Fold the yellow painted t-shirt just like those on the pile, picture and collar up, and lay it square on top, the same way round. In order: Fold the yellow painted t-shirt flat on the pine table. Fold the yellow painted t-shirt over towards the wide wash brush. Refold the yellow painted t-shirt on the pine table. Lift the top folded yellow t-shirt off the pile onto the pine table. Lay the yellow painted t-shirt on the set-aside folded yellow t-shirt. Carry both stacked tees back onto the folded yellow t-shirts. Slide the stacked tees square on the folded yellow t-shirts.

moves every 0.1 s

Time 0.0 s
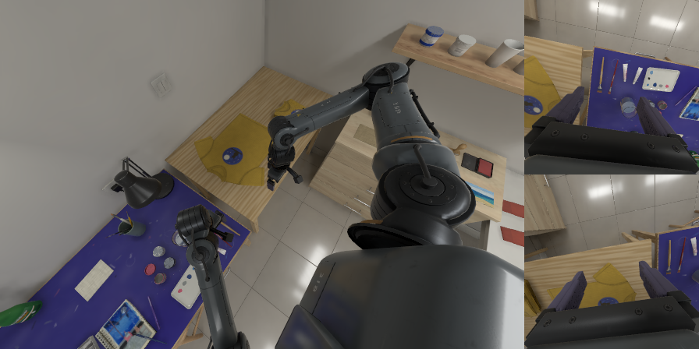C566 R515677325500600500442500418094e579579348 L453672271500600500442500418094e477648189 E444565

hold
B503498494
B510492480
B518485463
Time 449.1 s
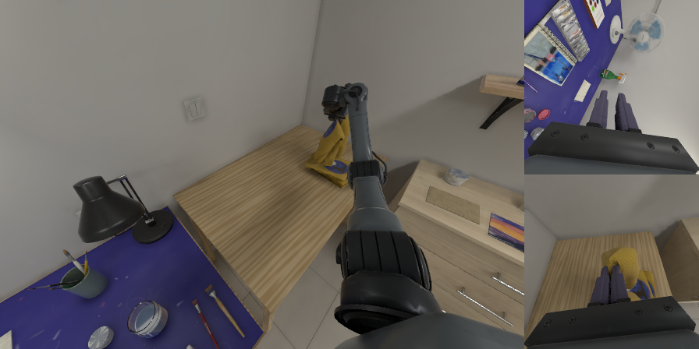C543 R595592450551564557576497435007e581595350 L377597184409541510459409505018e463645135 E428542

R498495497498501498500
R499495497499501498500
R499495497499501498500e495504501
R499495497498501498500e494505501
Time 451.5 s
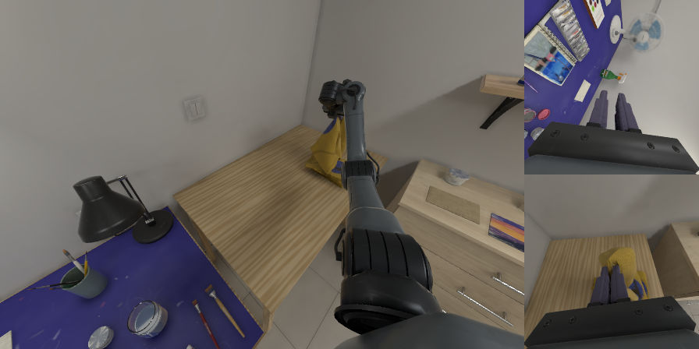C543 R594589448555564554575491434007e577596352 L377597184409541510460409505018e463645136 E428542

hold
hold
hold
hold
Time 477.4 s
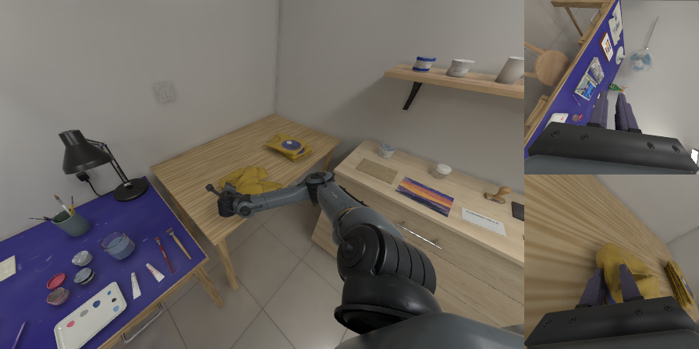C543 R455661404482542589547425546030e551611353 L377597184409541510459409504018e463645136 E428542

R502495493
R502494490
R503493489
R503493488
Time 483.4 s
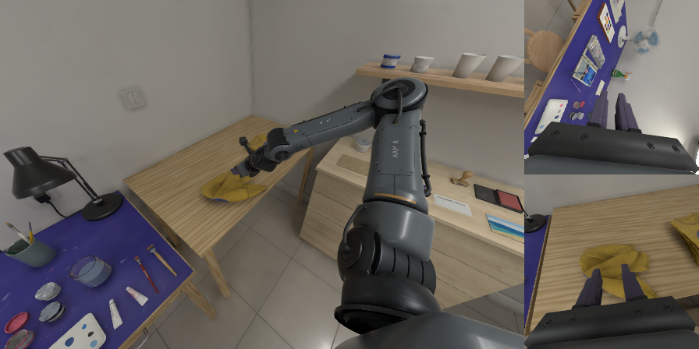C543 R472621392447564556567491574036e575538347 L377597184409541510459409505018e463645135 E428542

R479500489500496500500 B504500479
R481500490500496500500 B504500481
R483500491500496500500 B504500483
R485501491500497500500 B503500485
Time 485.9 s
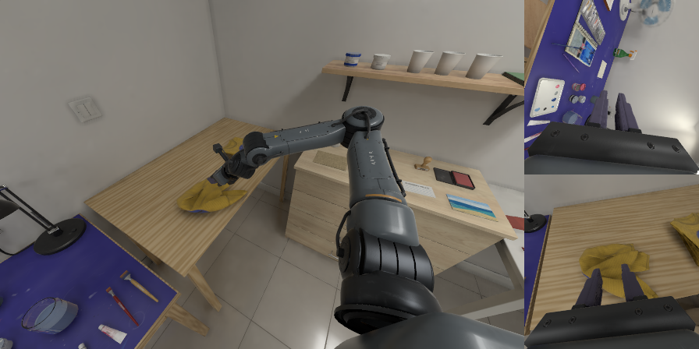C543 R450621379440564547555491583036e565558357 L377597184409541510459409505018e462645135 E428542

R486500490500497500500 B503500485
R485499490500497500500e483491501 B504500484
R484500488500497500500 B504500482
R482500486500496500500 B504500481
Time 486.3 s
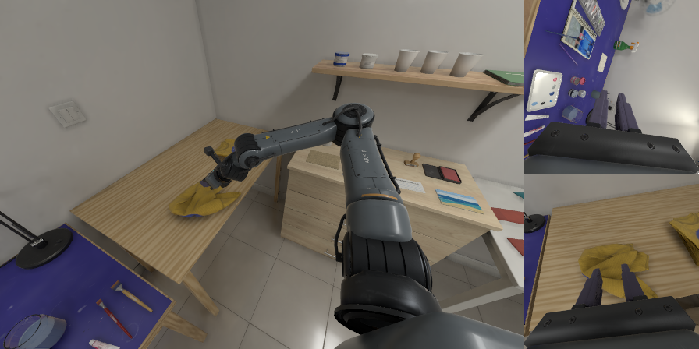C543 R444621375438564545551491585036e558554357 L377597184409541510460409505018e463645135 E428542

R482499486500496500500 B504500480
R483500486500496500500 B504501480
R482500485500496500500 B504501479
R481500483500495500500 B504500479
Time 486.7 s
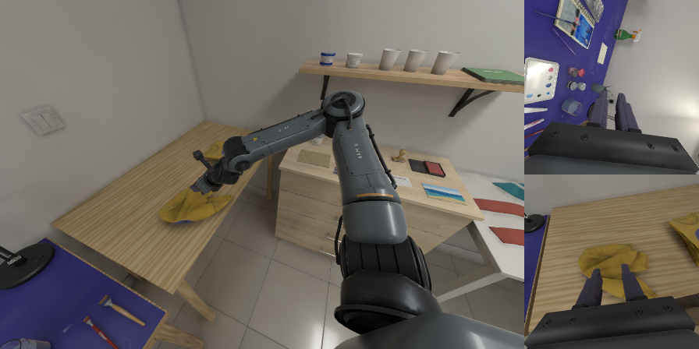C543 R435621368435564541546491588036e549546356 L377597184409541510459409505018e463645135 E428542

R482500483500495500500 B504500478
R482499483500496500500 B505500477
R481500481500495500500 B505500477
R481500480499495501500 B505500477
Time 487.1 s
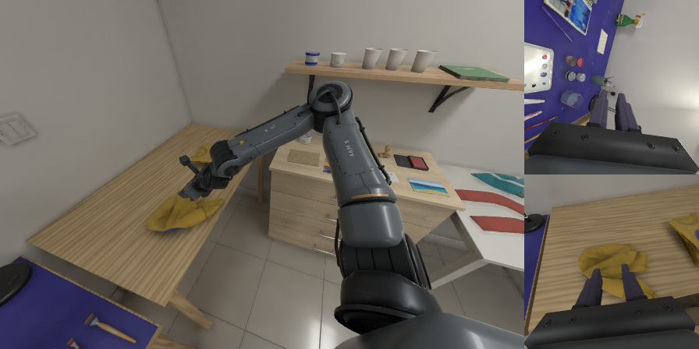C543 R427621360432564536539490591036e539542354 L377597184409541510459409504018e463645135 E428542

R482500480499495500500 B504501476
R482500480500495500500 B504501476
R482500480500495500500 B505500476
R482499479500495500500 B505500476
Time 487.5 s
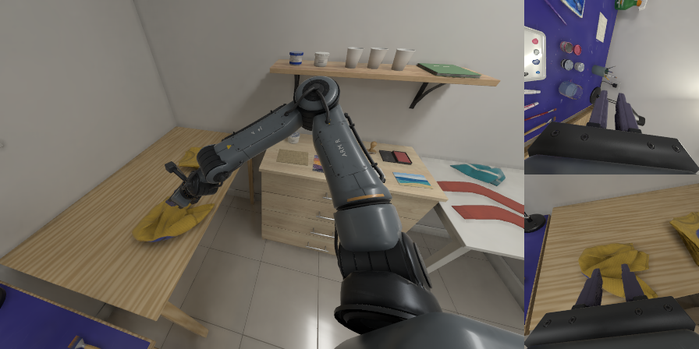C543 R419621351430564530532491594036e530539351 L377597184409541510459409505018e463645135 E428542

R483499480500495500500 B505500476
R484500478500495500500 B505500476
R484501478500496500500 B505501476
R484500478500496500500 B505501476
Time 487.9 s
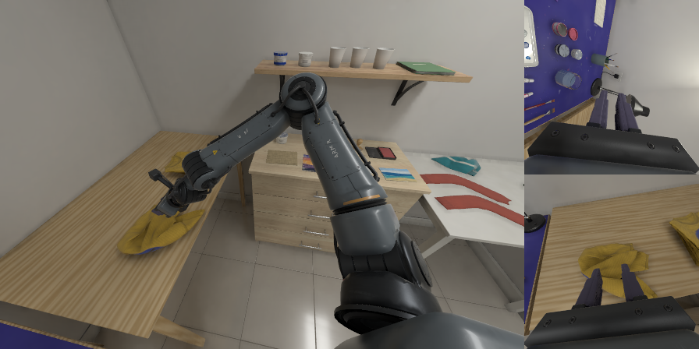C543 R412621343428564526526491596036e522536348 L377597184409541510459409505018e461645136 E428542

R485500478500495500500 B505500476
R485499479500495500500 B505500477
R487500480500495500500e486501494 B504500478
R487500478500495500500e487501494 B504500478
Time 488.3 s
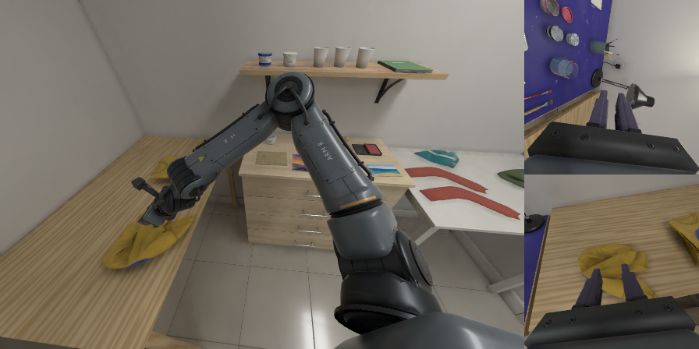C543 R404621333426564520518491598036e514535344 L377597184409541510459409504018e463645135 E428542

R488501479500496500500 B504500479
R488499479500496501500 B504501479
R489500480500496500500 B504501480
R490500481500496500500 B504500481
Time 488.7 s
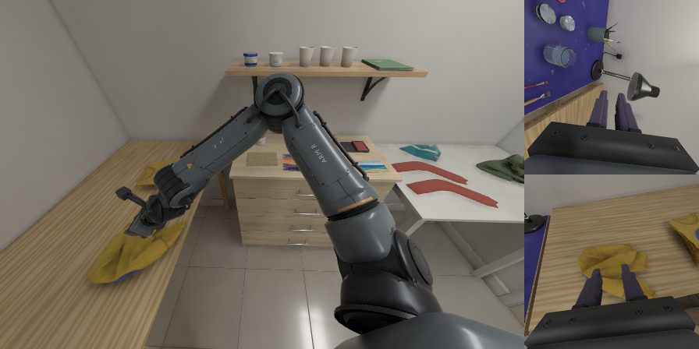C543 R399621323425564515512491599036e508535341 L377597184409541510459409505018e462645135 E428542

R490500482500496500500 B504500482
R491500484500497500500 B504500482
R492500483500497500500 B503500483
R493500483500497500500 B503500485
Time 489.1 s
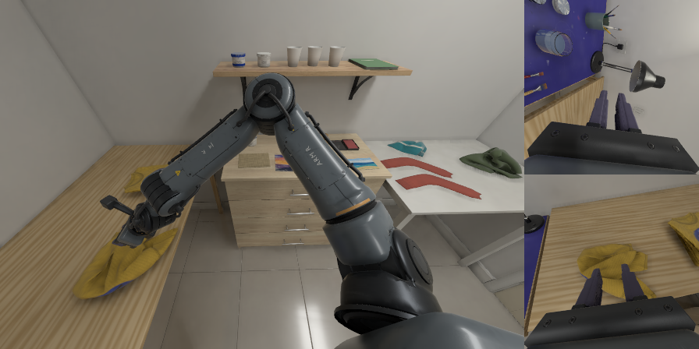C543 R394621316424564511507491599036e503534337 L377597184409541510460409504018e463645135 E428542

R494500485500497500500e493503497 B503501486
R494500487500497500500e494506500 B503501487
R494500488500498500500e495506500 B502500488
R495500489500498500500e495506500 B502500489
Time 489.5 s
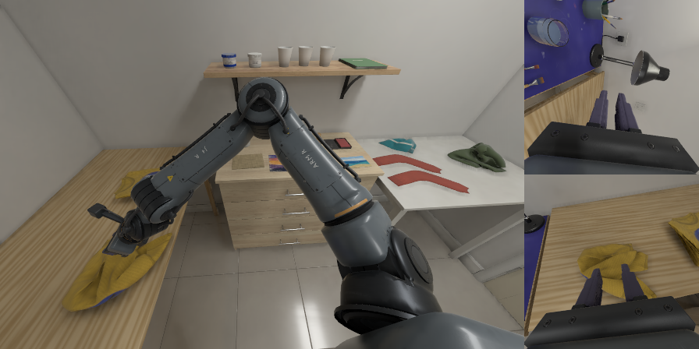C543 R392621310424564508503491600036e501536337 L377597184409541510460409505018e462645136 E428542

R497500490500498500500e496506501 B502500490
R497500491500498500500e497505501 B502500491
R497500492e497505500 B502500493
R498500494500499500500e498504500 B501500494
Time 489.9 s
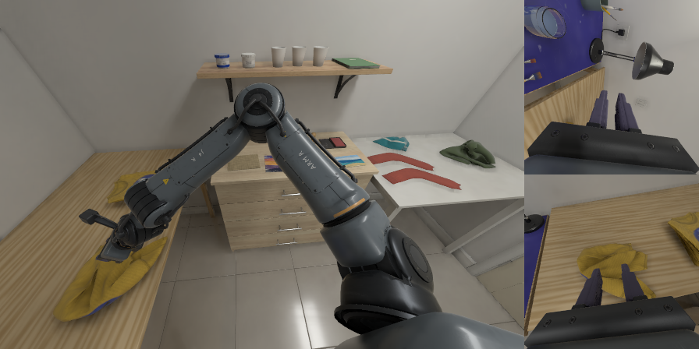C543 R390621305424564506500491600036e499539337 L377597184409541510459409504018e463645135 E428542

R498500495e498504501 B501500495
R499500496e499502501
R499500498 B500500499
R499500499500499500500
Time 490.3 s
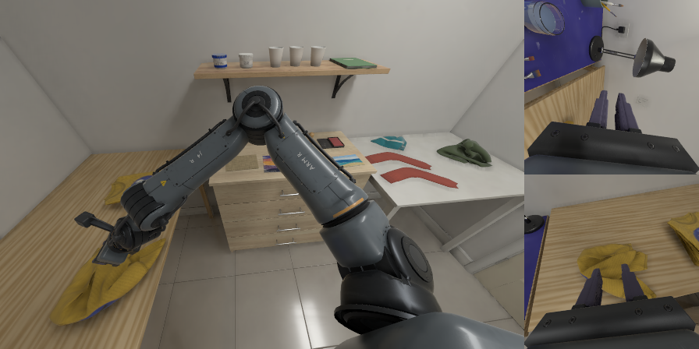C543 R389621304423564506500491600036e498540337 L377597184409541510460409504018e463645135 E428542

hold
hold
hold
hold
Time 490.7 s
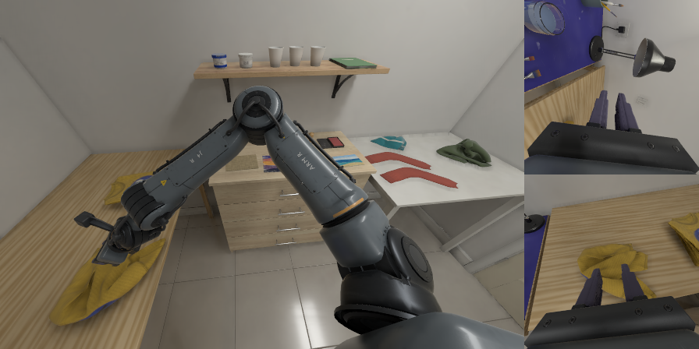C543 R389621304423564505499491600036e498540337 L377597184409541510460409504018e463645136 E428542

R500500501
R501500504
R502499507
R504498509499500501500
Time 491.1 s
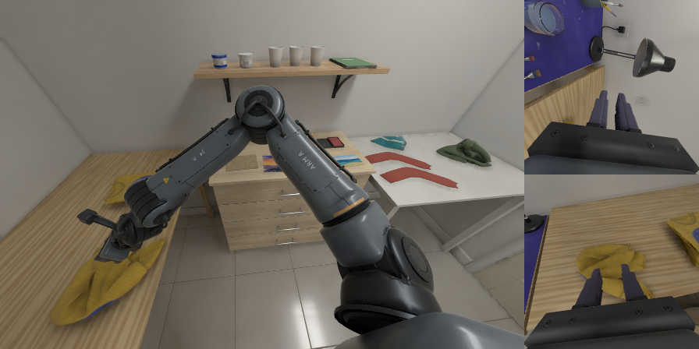C543 R390621306423564505499491600036e499540338 L377597184409541510460409505018e463645136 E428542

R505498512e510497506
R506498516e511496506
R507497518499501501500e514497508
R509497520498501501500e517498510
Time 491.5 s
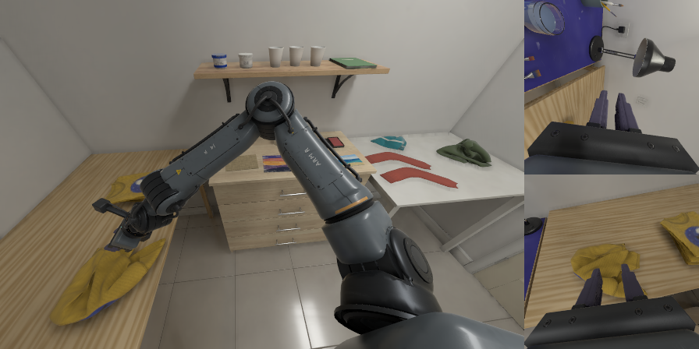C543 R393620313422563504500493600036e504539341 L377597184409541510460409505018e463645136 E428542

R511496521497500501500e520498511
R513497523497500502500e523499512
R514497524497500503500e525501513
R516497523496500503500e527502514
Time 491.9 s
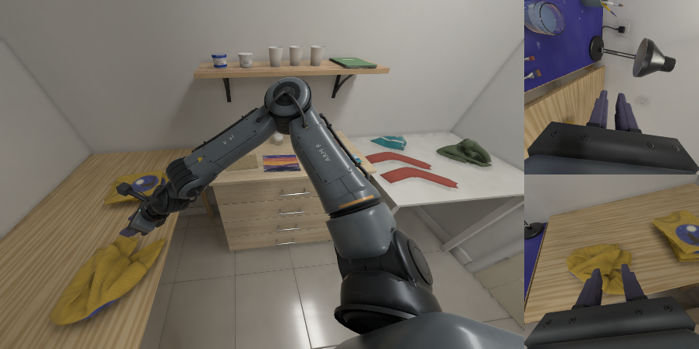C543 R399618323420560501500497600036e514538346 L377597184409541510459409505018e463645136 E428542

R518497523495500503500e529503514
R520497522494500503500e531504513
R521497519493500504500e533508513
R521497517493499506500e534511513
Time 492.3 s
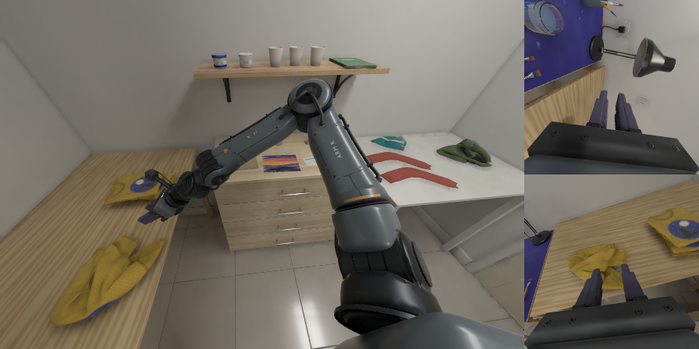C543 R407617331417556497500506600036e528540352 L377597184409541510459409504018e463645136 E428542

R522497514492499507500e535514513
R523497509491499508500e536517512
R523497505490498509500e538521511
R523496501489497511500e536525509
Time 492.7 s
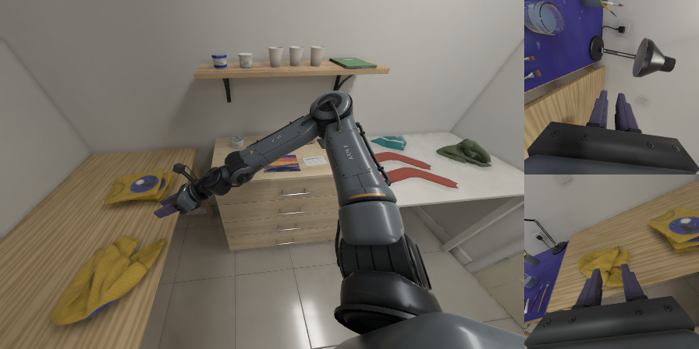C543 R419615336410542487495521598036e545548357 L377597184409541510459409504018e463645136 E428542

R522494496489498512500e534527507
R520492491488498513500e533533506
R517491490488499513500
R512494492490501508500e528539502
